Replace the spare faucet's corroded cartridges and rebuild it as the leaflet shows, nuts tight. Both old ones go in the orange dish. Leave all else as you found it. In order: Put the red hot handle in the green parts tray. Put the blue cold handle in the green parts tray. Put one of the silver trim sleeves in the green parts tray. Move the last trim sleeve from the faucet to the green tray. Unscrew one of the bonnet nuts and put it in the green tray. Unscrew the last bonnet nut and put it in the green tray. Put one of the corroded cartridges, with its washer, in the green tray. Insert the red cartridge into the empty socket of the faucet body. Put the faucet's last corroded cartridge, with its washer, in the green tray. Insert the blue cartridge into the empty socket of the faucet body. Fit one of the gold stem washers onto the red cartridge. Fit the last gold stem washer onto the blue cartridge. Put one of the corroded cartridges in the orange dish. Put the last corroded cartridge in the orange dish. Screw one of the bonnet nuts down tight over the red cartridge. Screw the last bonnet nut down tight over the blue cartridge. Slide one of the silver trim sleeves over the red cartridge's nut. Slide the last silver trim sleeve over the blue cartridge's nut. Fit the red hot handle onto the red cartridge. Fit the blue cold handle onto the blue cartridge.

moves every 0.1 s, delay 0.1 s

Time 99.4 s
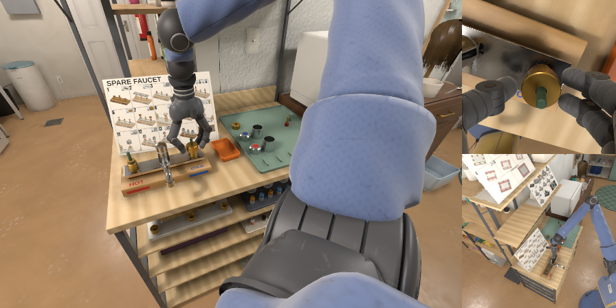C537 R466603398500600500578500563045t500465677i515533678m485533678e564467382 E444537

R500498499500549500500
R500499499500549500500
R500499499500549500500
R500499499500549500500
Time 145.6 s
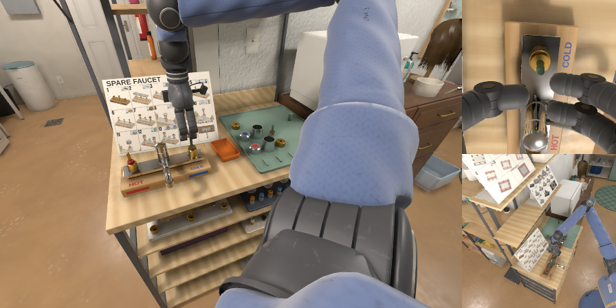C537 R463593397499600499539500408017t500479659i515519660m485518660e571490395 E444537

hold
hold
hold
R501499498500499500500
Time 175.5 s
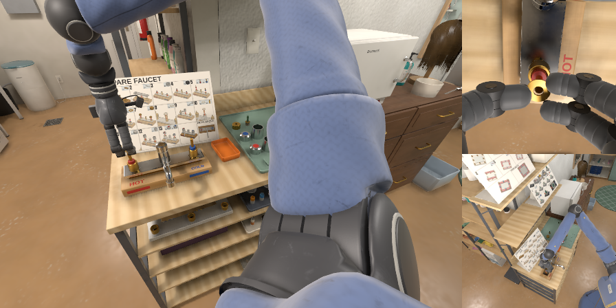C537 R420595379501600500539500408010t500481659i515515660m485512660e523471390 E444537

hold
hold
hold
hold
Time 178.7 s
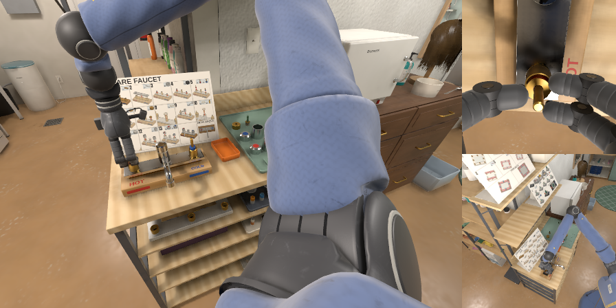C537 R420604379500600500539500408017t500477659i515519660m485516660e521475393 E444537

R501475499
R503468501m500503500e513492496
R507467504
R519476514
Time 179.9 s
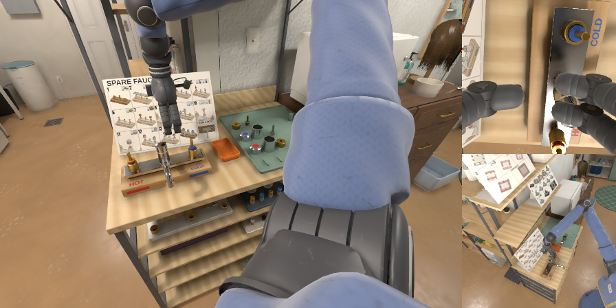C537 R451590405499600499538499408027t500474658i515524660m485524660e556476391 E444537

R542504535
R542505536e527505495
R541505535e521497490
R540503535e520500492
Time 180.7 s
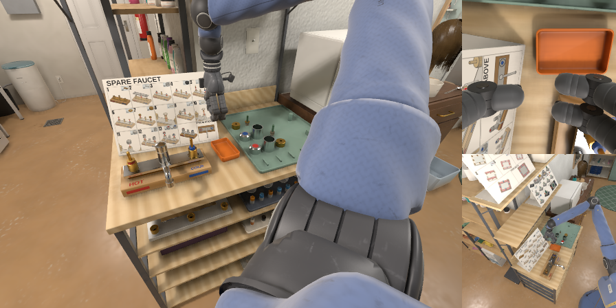C537 R486596437499600499538499408027t500474658i515524660m485524660e579480385 E444537

R538507537
R538508537
R537509537
R536510539
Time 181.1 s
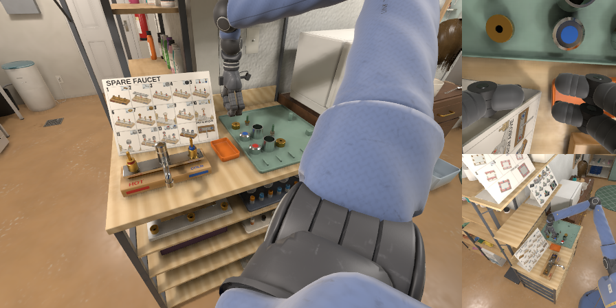C537 R502599453499600499538499407027t500474658i515524660m485524660e585484385 E444537

R535511539
R532513540
R528515538
R519519529
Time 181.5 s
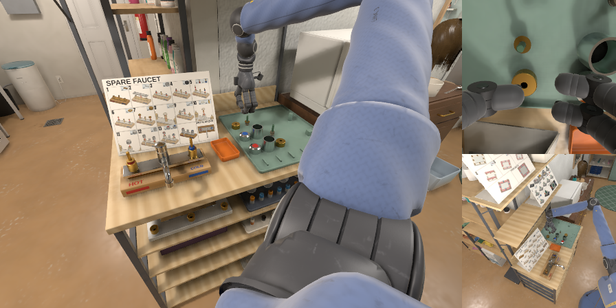C537 R516605471500600498538499407027t500474658i515524660m485524660e585487387 E444537

R511520518
R505512508
hold
hold
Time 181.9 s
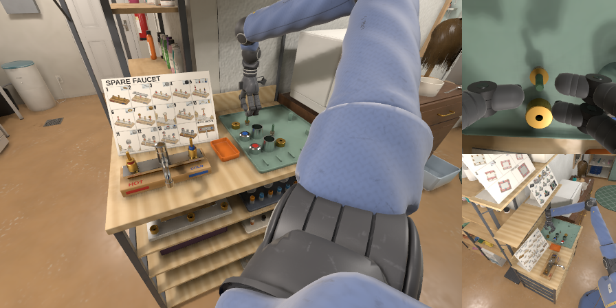C537 R521612478500600499538499407027t500474658i515524660m485524660e582492391 E444537

hold
R499510498501501500500
R499522498
R500527499
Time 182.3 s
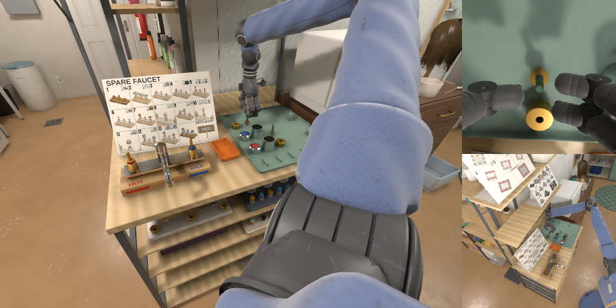C537 R521615478500600500537500407027t500474658i515524660m485524660e583493392 E444537

R500522499
R500513498
hold
R500497498
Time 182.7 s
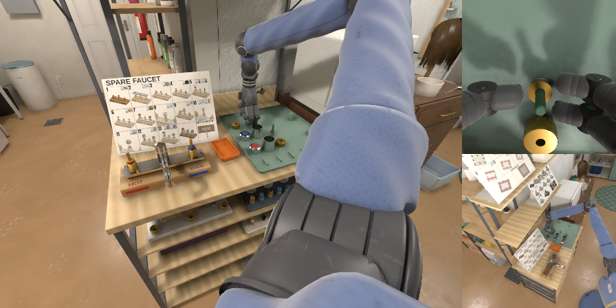C537 R520624477500600500537500407027t500474658i515524660m485524660e583498394 E444537

hold
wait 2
Rt500506500i500495500m500495500
R501498499
Ri500495500m500495500
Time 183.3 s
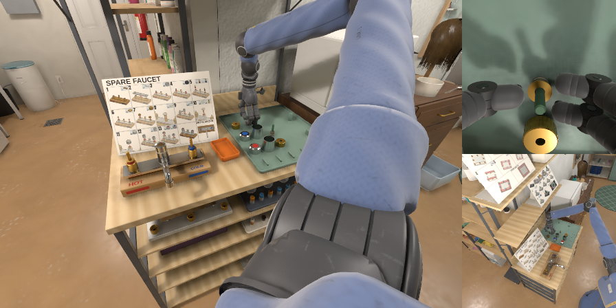C537 R520624478500600500537500407025t500475658i515523660m485523660e584498394 E444537

Rt500503500i500495500m500495500
Rt500502500i500495500m500495500
Rt500503500i500495500m500495500
Rt500498500i500495500m500501500
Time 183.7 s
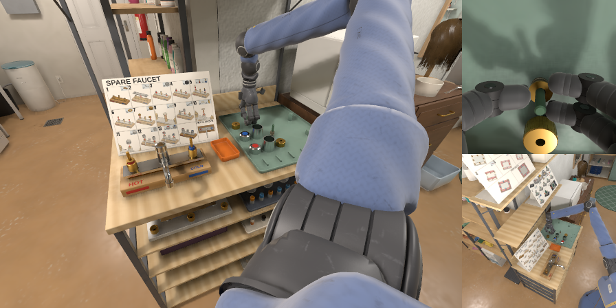C537 R521624478500600500537500407014t500481659i515517660m485517660e584498394 E444537

Ri500494500m500501500
Ri500494499
Ri500494500
Rt500503499i500499499m500498499
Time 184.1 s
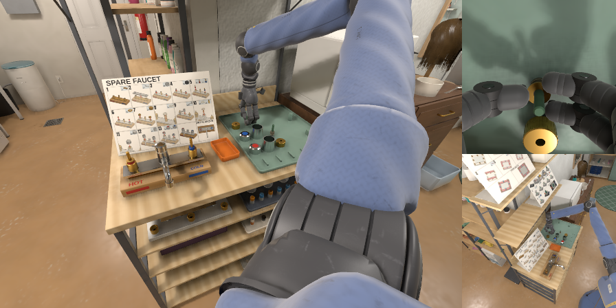C537 R521624478500600500537500407013t500479659i515511661m485517660e584498394 E444537

Rt500504499i500499499m500497499
Rt500506500i500498500m500495500
Rt500502499i500498499m500498499
Rt500503498i500497499m500497498
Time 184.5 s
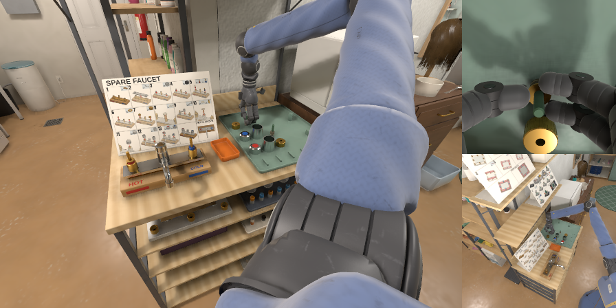C537 R521624478500600500537500407010t500480659i515509660m485517661e584498394 E444537

hold
Rt500502498i500498499
Rt500502499
hold
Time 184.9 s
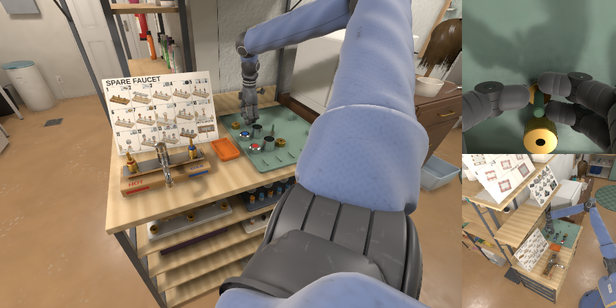C537 R521624478500600500537500407010t500480659i515508660m485517660e584498394 E444537

Rm500498499
hold
R500496499
R500493498
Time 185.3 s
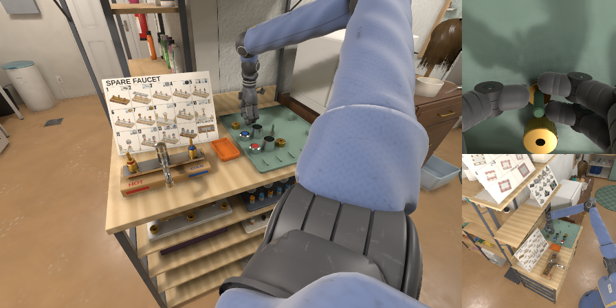C537 R521624478500600500537500407010t500480659i515508660m485517660e584498394 E444537

R500487498
R500481498
R500477499
R501475498
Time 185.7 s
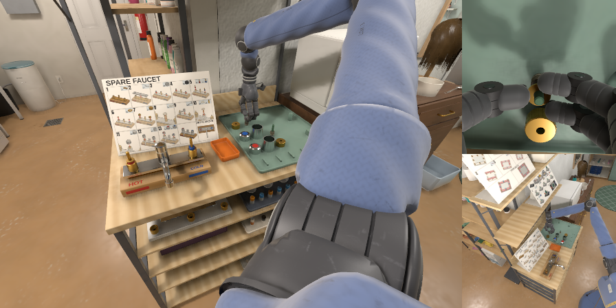C537 R520619478500600500537500407010t500480659i515508660m485517660e584496392 E444537

R501478498
hold
R500497499
R500499499
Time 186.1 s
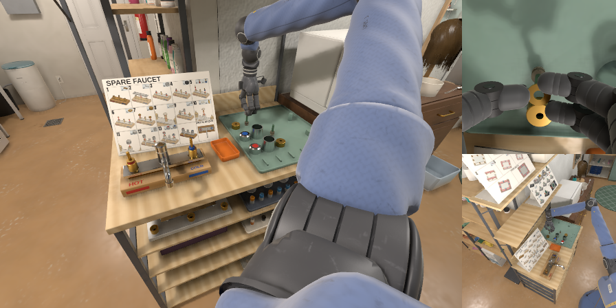C537 R521612478500600500537500407010t500480659i515508660m485517660e583492391 E444537

hold
hold
hold
hold
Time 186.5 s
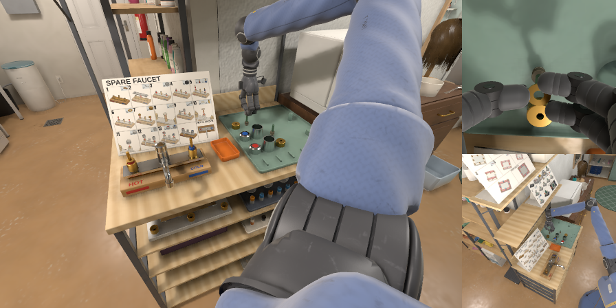C537 R521612478500600500537500407010t500480659i515508660m485517660e583492391 E444537

R500498498
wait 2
R496489491
R490480483
R481478470
R474482460
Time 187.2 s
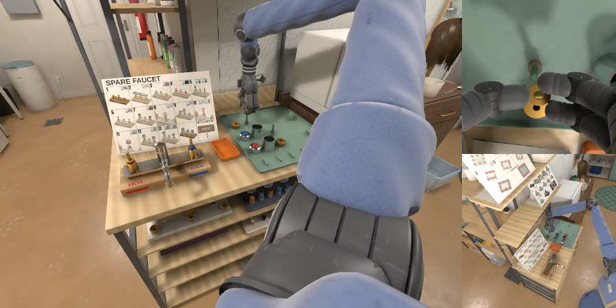C537 R518608474500600500537500407010t500480659i515508660m485517660e584489389 E444537

R471486456
R470488456499499500500t500503498i500499500
R470489455
R470488455t500504498i500498500m500497499
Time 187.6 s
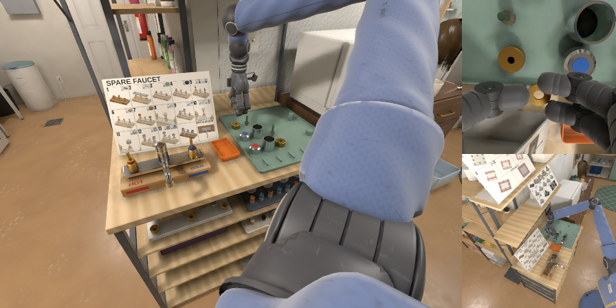C537 R507602457500600501537501407010t500480659i515508660m485517660e586485385 E444537

R470488454
R469488454i500498499
R469488455499499501500
R469489455
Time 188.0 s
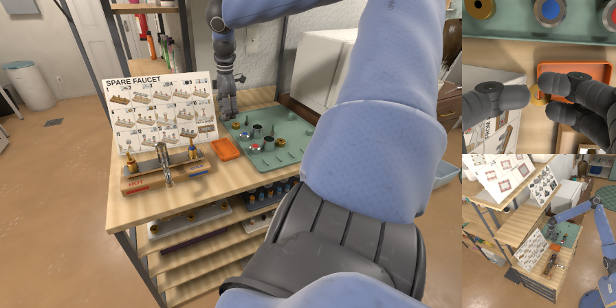C537 R494597438501600501538501407010t500480658i515508661m485518661e585482383 E444537

R469489454
R469488454
R469488454
R469489455
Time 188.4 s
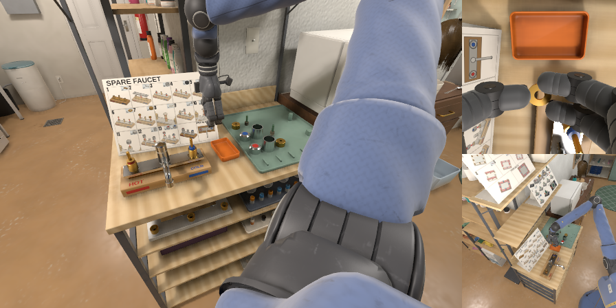C537 R481593419500600501538501408010t500480658i515508661m485518661e581477383 E444537

R471492458
R475498462
R483507474
R491513486
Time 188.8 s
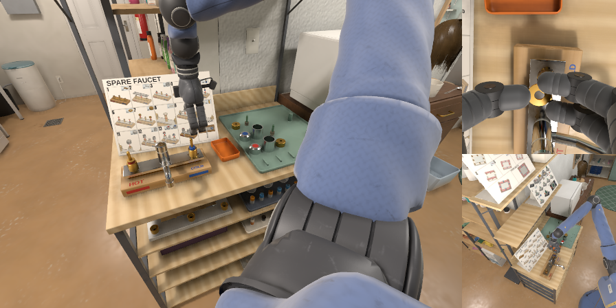C537 R469591402500600501538501408010t500480658i515508661m485518661e572471382 E444537

R497510494
R499503498499499501500t500503499
hold
hold
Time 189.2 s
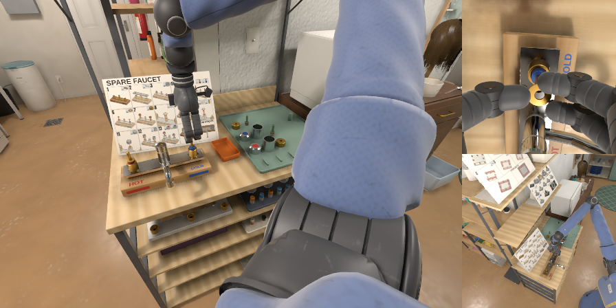C537 R466595398500600500539500408010t500480659i515508661m485518661e570473384 E444537

Rm500496498
hold
hold
R500500499
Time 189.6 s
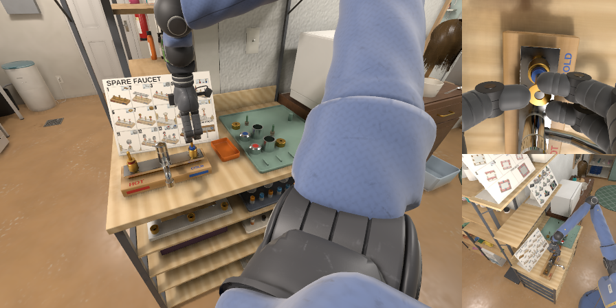C537 R466595398500600500539500408010t500480659i515507660m485518661e570473384 E444537

hold
hold
R501498499
hold
R501499499
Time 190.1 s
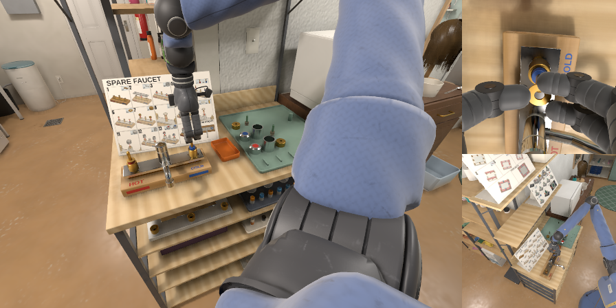C537 R466595398500600500539500408010t500480659i515507660m485518661e570473384 E444537

R502500500
R503501500
R502502499
R501503498
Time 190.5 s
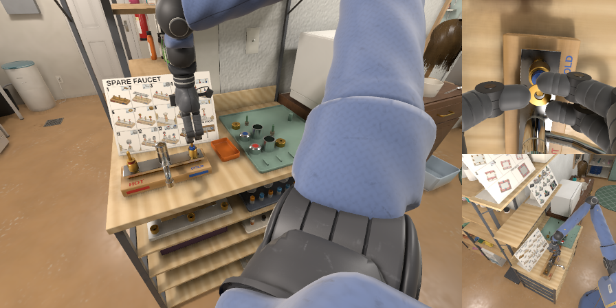C537 R467596399500600500539500408010t500480659i515507660m485518661e571474384 E444537

R500504498
R500504498
R500504498
R500503499
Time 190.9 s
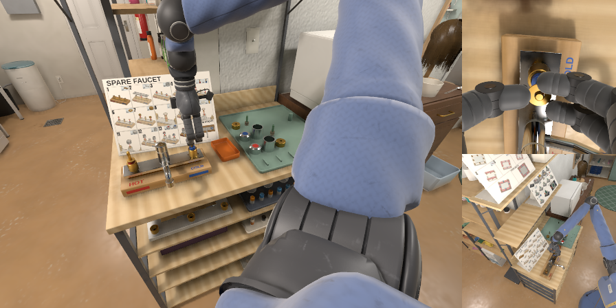C537 R467598399500600500539500408010t500480659i515507660m485518661e570475385 E444537

R500503499
R500503499
R501504498
R501504498
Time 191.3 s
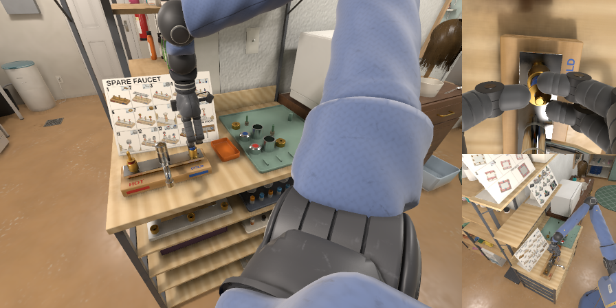C537 R467600399500600500539500408010t500480659i515507660m485518661e570475386 E444537

R500503498
R500503499
R500504499
R500504498
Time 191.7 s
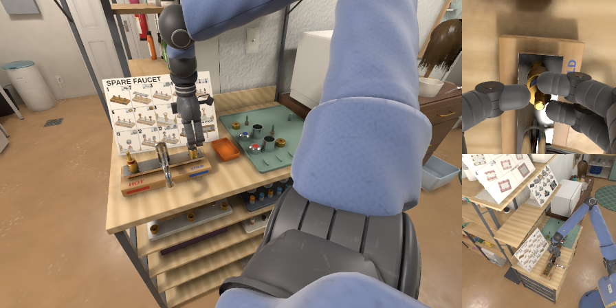C537 R467602399500600500539500408010t500480659i515507660m485518661e570476387 E444537

R500503498
R500502499
hold
hold
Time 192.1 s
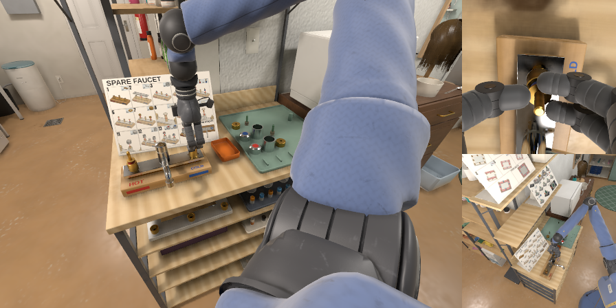C537 R467604399500600500539500408010t500480659i515507660m485518661e569477388 E444537

hold
R501499498t500501500i500499500m500498499
Rt500501500i500499500m500499500
Rt500498500i500502500m500502500
Rt500497500i500504500m500503500
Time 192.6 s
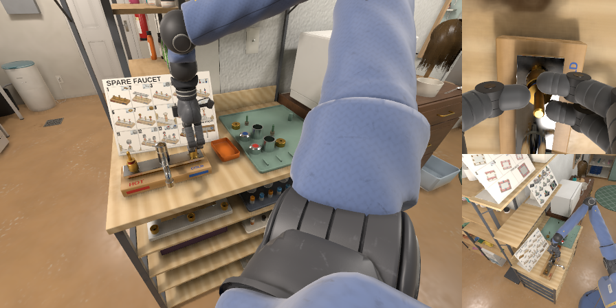C537 R467604399500600500539500408010t500480659i515507660m485518661e569478388 E444537

R500497499t500495500i500506500m500505500
R500494499t500494500i500516500m500507500
R500484498t500497500i500514500m500504500
R501475498t500499499m500502499
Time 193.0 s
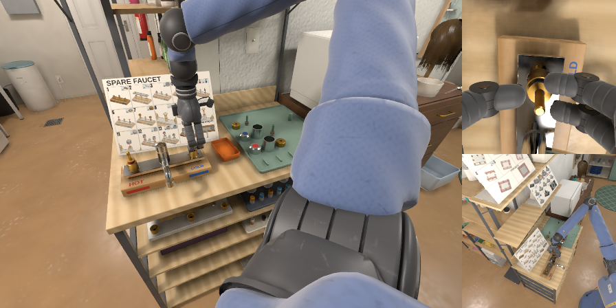C537 R467604399500600500539500408020t500476659i515514660m485522661e569477388 E444537

R503469500
R507469504
R520480512
R532493521500501499500
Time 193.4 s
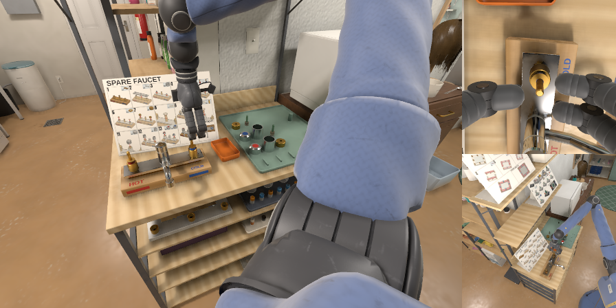C537 R469592400499600500539500408027t500474658i515524660m485524660e573473383 E444537

R540503526e529508493
R543507529e526500487
R545508529e527504488
R545509529e528510491
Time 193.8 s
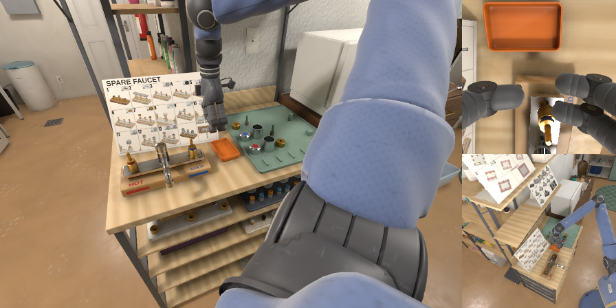C537 R487593413499600499538499408027t500474658i515524660m485524660e586475379 E444537

R545509529e526512493
R545509530e523510493
R546509530501501499500e520508492
R545509529
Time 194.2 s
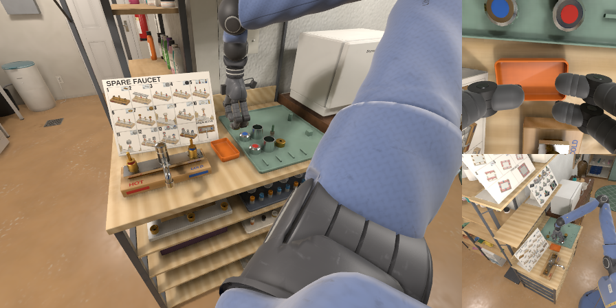C537 R503597424499600499538499408027t500474658i515524660m485524660e598480375 E444537

R545509529
R545509530
R546509530
R545509530
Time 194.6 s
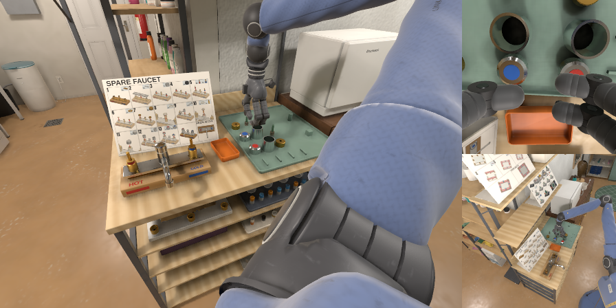C537 R525602439499600499538499407027t500474658i515524660m485524660e605482371 E444537

R545510529
R542513527
R531517520
R519519511
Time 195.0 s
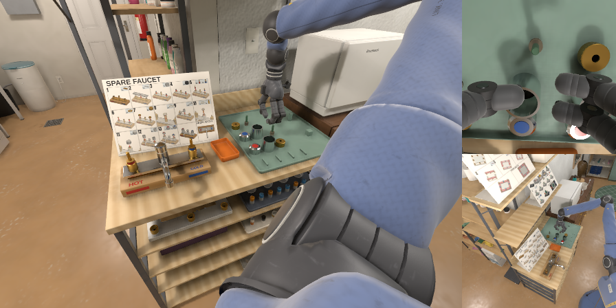C537 R543608451499600499538499407027t500474658i515524660m485524660e608484369 E444537

R509512504
hold
hold
R500498498501501500500
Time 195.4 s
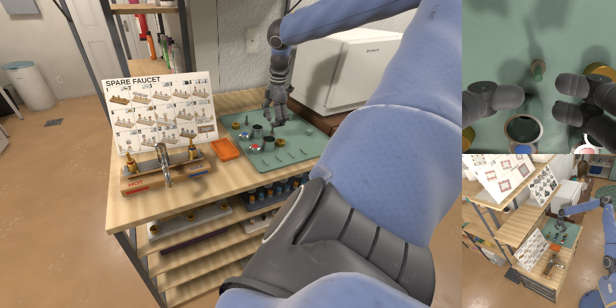C537 R546612453500600499538499407027t500474658i515524660m485524660e608486370 E444537

R500499499
hold
R500500499t500505500i500496500m500496500
R501507499i500495500m500495500
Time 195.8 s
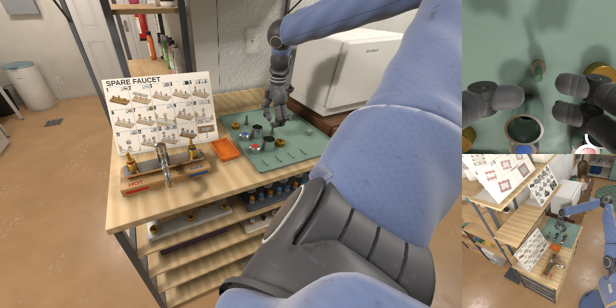C537 R546612454500600500537500407027t500475658i515524660m485524660e609486370 E444537

R501515500t500501500i500499500m500499500
R500519500t500502499i500498499m500498499
R500517500t500501500i500498500m500498500
R500509499t500502499i500496499m500497499
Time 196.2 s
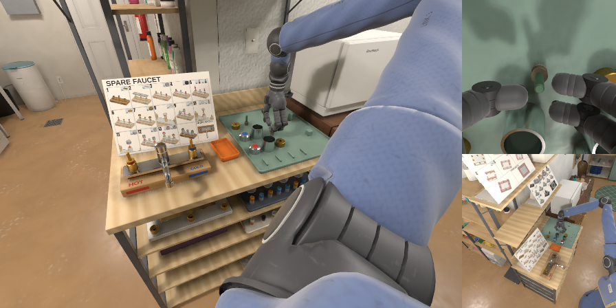C537 R546619454500600500537500407020t500478658i515521660m485521660e609489372 E444537

Rt500506497i500493497m500493498
Rt500501500i500499500m500499500
R501498498t500499502i500502501m500501501
Rt500501503i500498502m500498502
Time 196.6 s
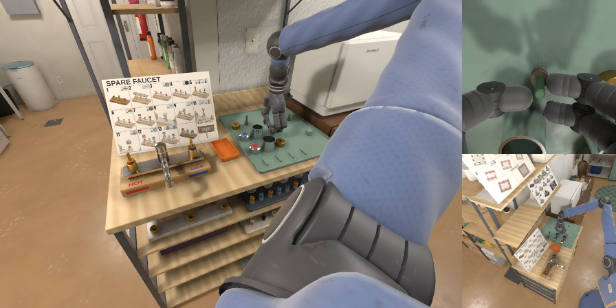C537 R546621454500600500537500407012t500482657i515516659m485516659e609491373 E444537

Rt500503501i500496501m500496501
R499499498t500505500
Rt500505500i500495500m500495500
R500498498t500504500i500495500m500495500
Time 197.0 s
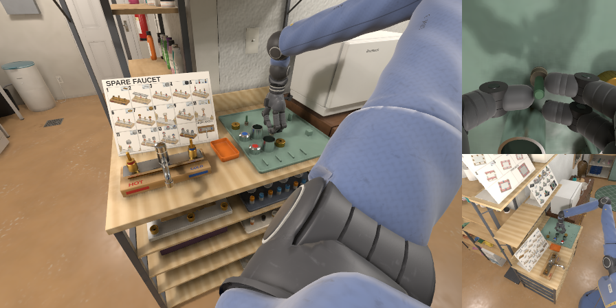C537 R546621454500600500537500407006t500485659i515514660m485514660e609491373 E444537

Rt500504500i500495500m500495500
Rt500499499i500499499m500500499
Rt500501498i500498498m500500499
Rm500500499
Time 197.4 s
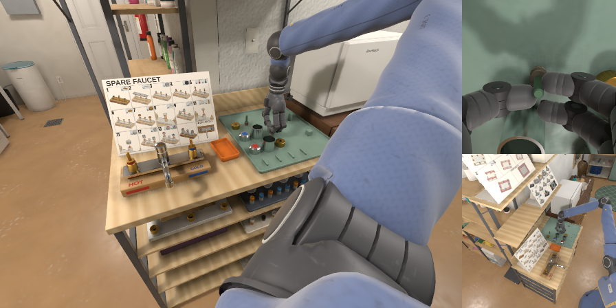C537 R546621454500600500537500407002t500486659i515511661m485510660e609491373 E444537

Rt500503499m500499500
hold
Rt500502499
Ri500497499m500499500
R500496499
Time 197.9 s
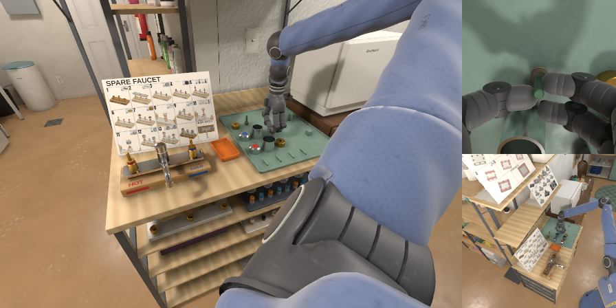C537 R546621454500600500537500407001t500487658i515512660m485509659e609491373 E444537

R500487499
R499476498
R493467495
R485465492
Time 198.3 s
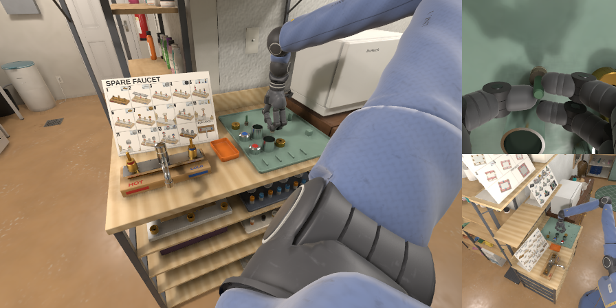C537 R546617453500600500537500407001t500487658i515511660m485509659e609488371 E444537

R473474487
R462485483
R457493481
R455497479499499500500
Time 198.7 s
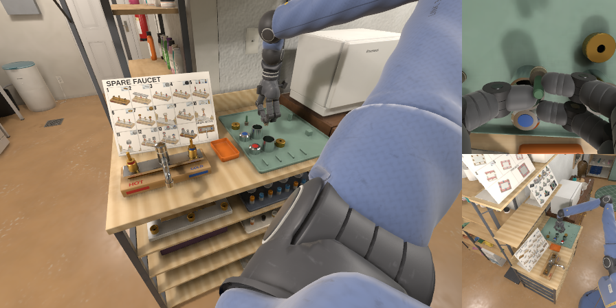C537 R535606449500600500537500407001t500487658i515511660m485509659e606484371 E444537

R454499478
R454501478
R454502479
R455503479
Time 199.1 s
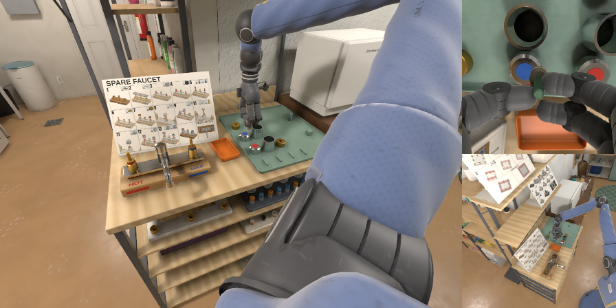C537 R515606440501600500538500407001t500487658i515511660m485509659e599486377 E444537

R456506479
R460508481
R472512486
R485514492
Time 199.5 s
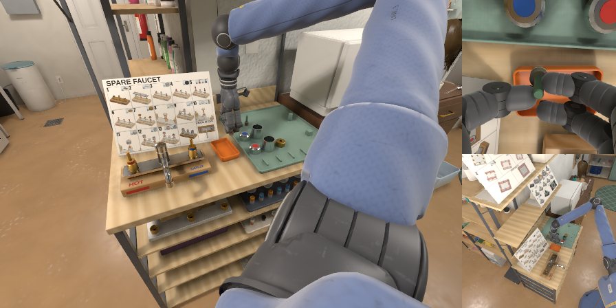C537 R497609432501600500538499407001t500487658i515511660m485509659e589488385 E444537

R494510497
hold
hold
hold
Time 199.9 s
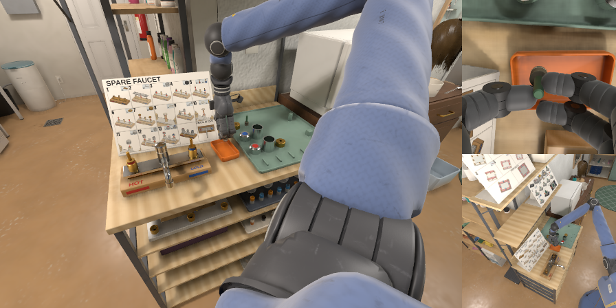C537 R493614430500600500538499407001t500487658i515511660m485509659e587490388 E444537

hold
R500509497
R500519495
R500519496
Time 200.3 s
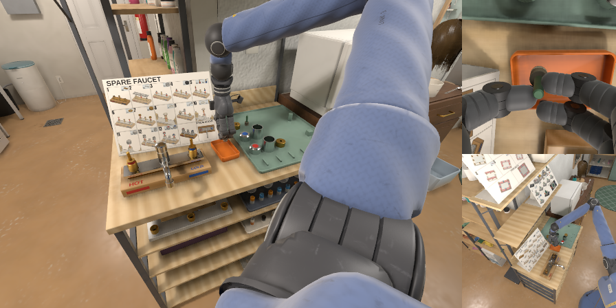C537 R492615430500600499538500407001t500487658i515511660m485509659e587491389 E444537

R500511498
R500504499
hold
hold
